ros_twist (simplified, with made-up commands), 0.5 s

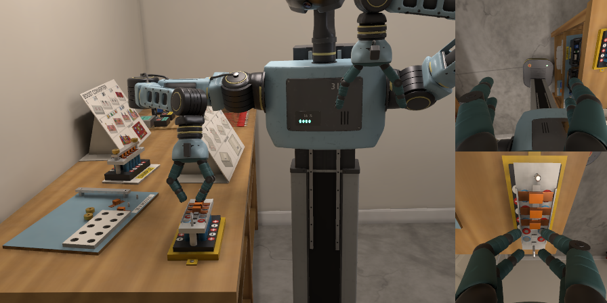R 383 -300 982, 29 4 -96, -14 99 0, 29, tips 19 -22 131, 19 23 131, -19 19 130, -19 -19 130. L 308 102 1187, 0 0 -100, 0 -100 0, 112, tips 19 66 131, 19 -66 131, -19 -66 131, -19 66 131. Base. Camera 1398 17 1390, -94 -21 -28, -20 98 -5

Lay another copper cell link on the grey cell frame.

right_twist: {linear: {x: -0.082, y: -0.214, z: 0.044}, angular: {x: -0.19, y: 0.54, z: 0.68}}
right_gripper: {position: 0.028}
right_thumb: {thumb_x: 0.000, thumb_y: 0.000, thumb_z: 0.000}
right_index: {index_x: 0.000, index_y: 0.000, index_z: 0.000}
right_middle: {middle_x: 0.000, middle_y: 0.002, middle_z: 0.001}
right_ring: {ring_x: 0.000, ring_y: -0.002, ring_z: 0.001}
left_twist: {linear: {x: 0.001, y: -0.001, z: 0.000}, angular: {x: 0.00, y: 0.00, z: 0.00}}
left_gripper: {position: 0.112}
left_thumb: {thumb_x: 0.000, thumb_y: 0.000, thumb_z: 0.000}
left_index: {index_x: 0.000, index_y: 0.000, index_z: 0.000}
left_middle: {middle_x: 0.000, middle_y: 0.000, middle_z: 0.000}
left_ring: {ring_x: 0.000, ring_y: 0.000, ring_z: 0.000}
cmd_vel: {linear: {x: 0.000, y: 0.000}, angular: {z: 0.000}}
